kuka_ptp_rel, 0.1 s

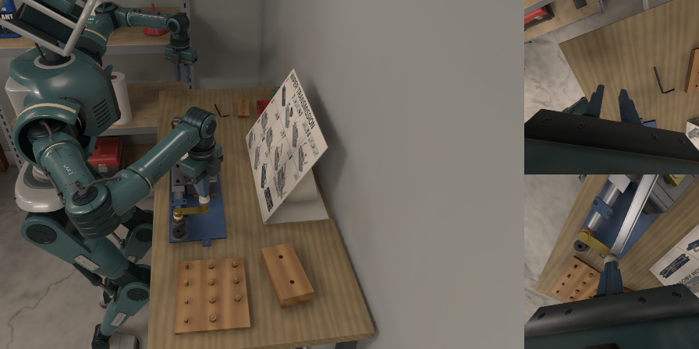R joints 101 67 -89 116 -81 99 -91, 394 -296 152, 0 -1 -100, 64 77 0, 0. L joints 89 87 -81 122 94 -96 -84, 340 381 112, 0 0 -100, 87 -50 0, 27. Torso joints 369. Base. Camera 395 -1144 928, 13 75 -65, 99 -14 4

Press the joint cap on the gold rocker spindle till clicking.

R: GRIP(35.0)
